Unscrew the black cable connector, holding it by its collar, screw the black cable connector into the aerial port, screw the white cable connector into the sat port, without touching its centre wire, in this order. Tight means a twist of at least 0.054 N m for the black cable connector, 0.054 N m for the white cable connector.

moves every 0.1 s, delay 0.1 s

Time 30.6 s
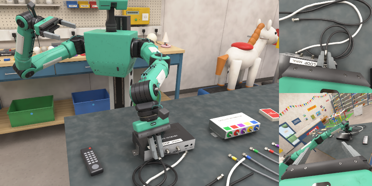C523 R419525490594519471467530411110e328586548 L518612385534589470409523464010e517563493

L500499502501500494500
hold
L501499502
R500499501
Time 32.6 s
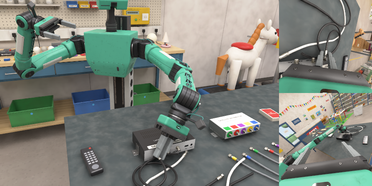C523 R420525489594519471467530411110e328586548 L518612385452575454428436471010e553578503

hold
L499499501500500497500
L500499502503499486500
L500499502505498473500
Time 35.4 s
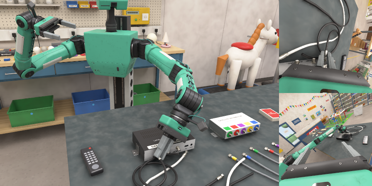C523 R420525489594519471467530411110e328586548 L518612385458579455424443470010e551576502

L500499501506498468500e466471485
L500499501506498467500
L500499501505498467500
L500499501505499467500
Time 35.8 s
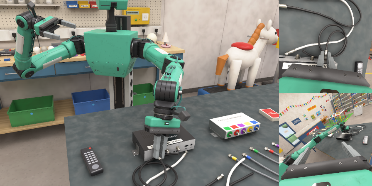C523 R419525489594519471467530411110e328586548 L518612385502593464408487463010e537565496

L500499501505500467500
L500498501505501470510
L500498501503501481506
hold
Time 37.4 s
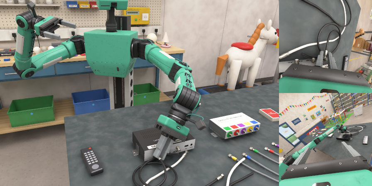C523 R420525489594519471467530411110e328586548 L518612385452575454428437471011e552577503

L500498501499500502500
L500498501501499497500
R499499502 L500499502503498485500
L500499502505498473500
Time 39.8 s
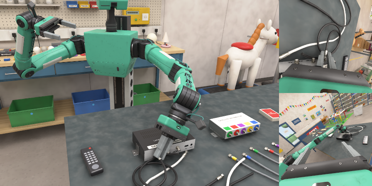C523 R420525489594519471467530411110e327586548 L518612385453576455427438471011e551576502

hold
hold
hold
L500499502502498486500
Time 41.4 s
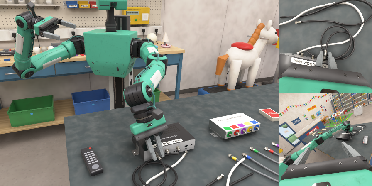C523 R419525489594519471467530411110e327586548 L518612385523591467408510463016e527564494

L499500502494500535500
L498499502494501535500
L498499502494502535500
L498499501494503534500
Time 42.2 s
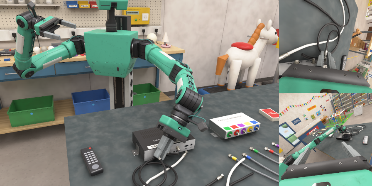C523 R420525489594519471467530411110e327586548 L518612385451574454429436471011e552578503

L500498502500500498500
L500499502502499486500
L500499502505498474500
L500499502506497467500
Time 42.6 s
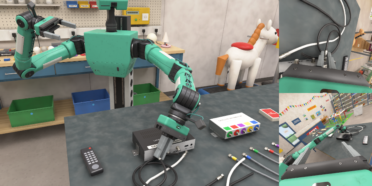C523 R420525489594519471467530411110e327586548 L518612385467584456419451468010e549573501

L500499502506498467500e460475485
L500499501505499466500
L500499501505499466500
L500499501505500466500
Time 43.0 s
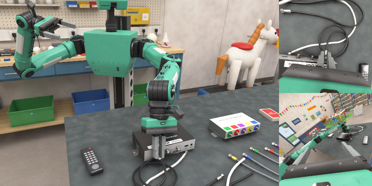C523 R419525489594519471467530411110e328586548 L518612385512593465407498463010e532564495

L500499501505501469510
L500498502503500480506
L500498502
L502498503499500499500
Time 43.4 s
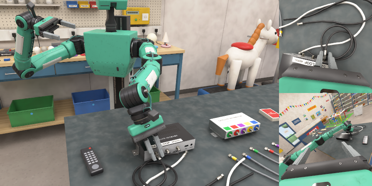C523 R419525489594519472467531411110e328586548 L518612384539587471411528464016e515563493

L501498503499500502500
L500500503497500513500
L499501503496500526500
L502500504495500533500
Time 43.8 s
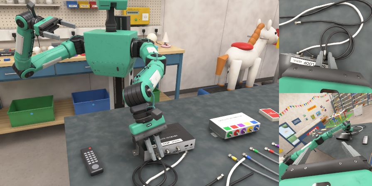C523 R419525489594519471467530411110e327586549 L518612385523591467408510463016e527564494

L500499503494500535500e550511510
L499499502494501535500
L499499501494502535500
L498499501494503535500
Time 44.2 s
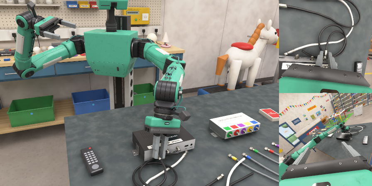C523 R419525489594519471467530411110e327586549 L518612385478588458414462466016e546570500

L499499501494503532491
L500498502496502521500
L500498502
hold
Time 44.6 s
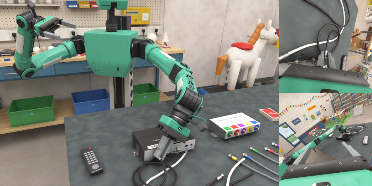C523 R420525489594519471467530411110e327586549 L518612385451574454429436471010e552578503

L499498502500500498500
L500499502502499487500
L500499502505498474500
L500499502506497467500
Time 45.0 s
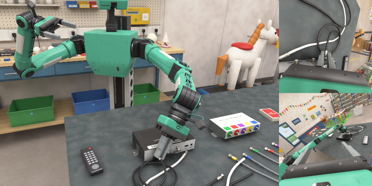C523 R420525489594519471467530411110e327586549 L518612385466584456419451468010e549573501

L500499502506497466500
L500499502505499466500
L500499502505500466500
L500499502505500467500
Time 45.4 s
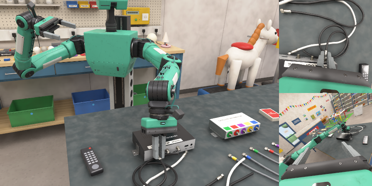C523 R419525489594519471467530411110e327586548 L518612385512593465407498463010e533565495

L500498502505500469510
L500498502503500480506
hold
L502498503500500499500
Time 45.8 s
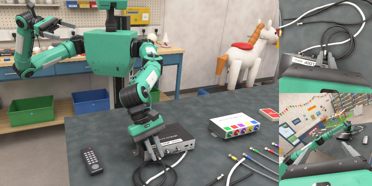C523 R419525489594519472467531411110e327586548 L518612384539587470411528464016e516564493

L501498503499500502500
Re500501500 L499499503497500513500e523498501
L500501503496500526500
L502500503495500533500
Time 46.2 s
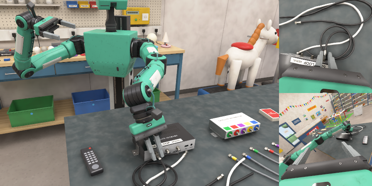C523 R419525489594519471467530411110e327586549 L518612384523591467408510463016e527563494

L501500503494500535500
L499499502494501535500
L498499502494502535500
L498499501494503535500
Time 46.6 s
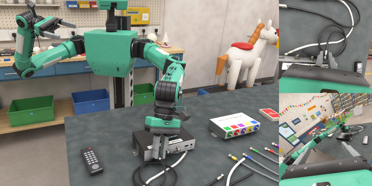C523 R419525489594519471467530411110e327586549 L518612385478588458414462466016e546571500

L499499501494503532491
L500499501496502521500
hold
L500498502
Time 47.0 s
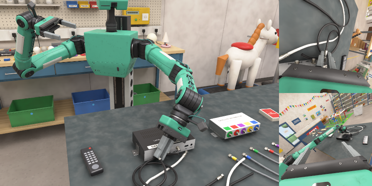C523 R420525489594519471467530411110e327586549 L518612385452574454429436471011e552578503

L500498502500500498500
L500499502502499487500
L500499502505498474500e477476488
L500499502506497467500
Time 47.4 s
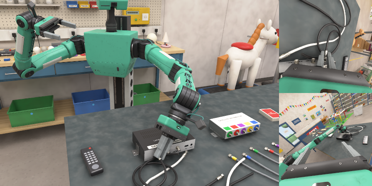C523 R420525489594519471467530411110e327586549 L518612385467584456419451468010e549573501

L500499502506497466500
L500499502505499466500
L500499502505500467500
L500499502505500467500
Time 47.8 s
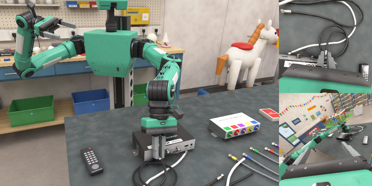C523 R419525489594519471467530411110e327586548 L518612385512593464407498464010e533565495

L500499502505500469500
L500498502503500480500
L500498502501500492500
hold
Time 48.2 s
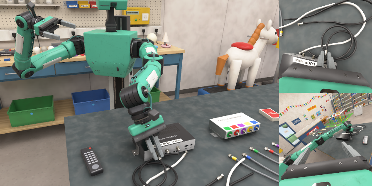C523 R419525489594519472467530411110e327586548 L518612385540587470411528464010e516564493

L501498502
hold
L500498502
L500498502499500500506
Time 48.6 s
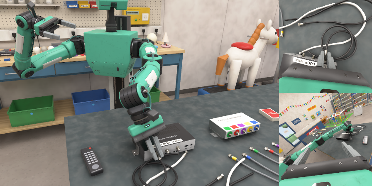C523 R419525489594519471467530411110e327586549 L518612385539587470411528464010e515564493

hold
hold
hold
L500500503500500503500
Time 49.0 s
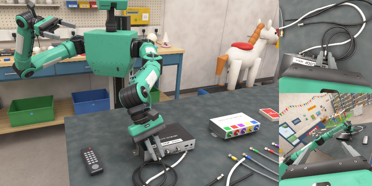C523 R419525489594519471467530411110e327586549 L518612384539587470411528464016e515564493

L500501503498500514500
Re502501499 L500500503495500526500e550501504
L502500504494500533500
L501499503494500535500
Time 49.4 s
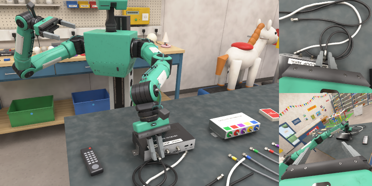C523 R419525489594519472467530411110e327586549 L518612385512593464407498463016e533564495

L499499502495501535500
L498499501494503535500
L498499502494503534500
L499498502494503532491
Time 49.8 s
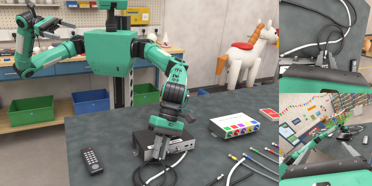C523 R419525489594519471467530411110e327586549 L518612385467584456419451468016e549573501

L500497501496502521500
L500498501
L500498501499500501500
L500498501500500498500
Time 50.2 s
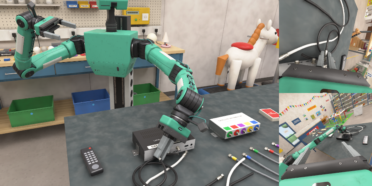C523 R419525489594519471467530411110e327586549 L518612385452574454429436472010e553578503

L500499502502498486500
L500499502504497474500
L500499501506497467500e467472486
L500499501506498466500
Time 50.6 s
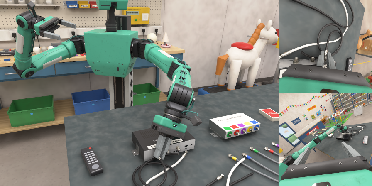C523 R419525489594519471467530411110e327586548 L518612385478588458414462466010e546570500

L501498501505499466500
L501498501505499467500
L501498501505500467500
L500498501505501468510
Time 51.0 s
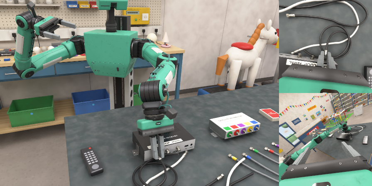C523 R419525489594519471467530411110e327586548 L518612385523592467407510463010e527564494

L500497501503501480506
L500497501500500492500
hold
L501497502
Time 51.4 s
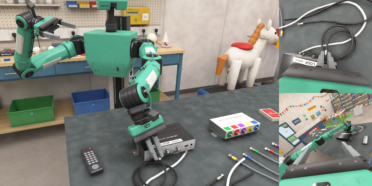C523 R419525489594519472467530411110e328586548 L518612385539587470411528464010e515564493

hold
L500499502499500502500
L500500502497500514500
L500500503495500526500
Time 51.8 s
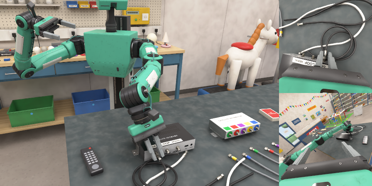C523 R419525489594519471467530411110e327586548 L517612384533589468409521464017e520564493

L502500503495500533500e553506508
L500500503495500535500
L498499502494501535500
L498499502494502534500
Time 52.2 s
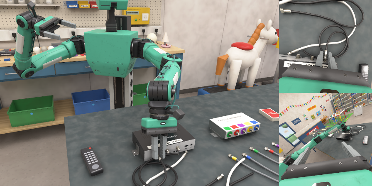C523 R419525489594519471467530411110e327586549 L518612385489591460410473464016e543568498

L499498501494503534500
L499498501494503532491
L500499502496502521500
L500498502498501509500
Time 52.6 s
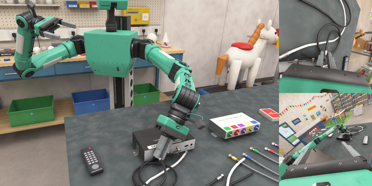C523 R420525489594519471467530411110e327586548 L518612385453575454428437471011e552577503

hold
L500498502500500498500
L500498502503499486500
L500499502505497474500
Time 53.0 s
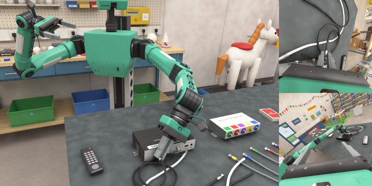C523 R420525489594519471467530411110e327586548 L518612385457578455425442470010e551576502

L500499502506497467500e468471486
L500498502506498466500
L501498502505499466500
L501498502505499467500
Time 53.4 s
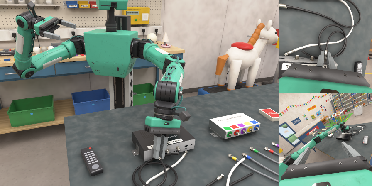C523 R419525489594519471467530411110e328586548 L518612385501593462408486464010e538565497

L501498501505500467500
L500498501505501469510
L500497502503501479506
hold
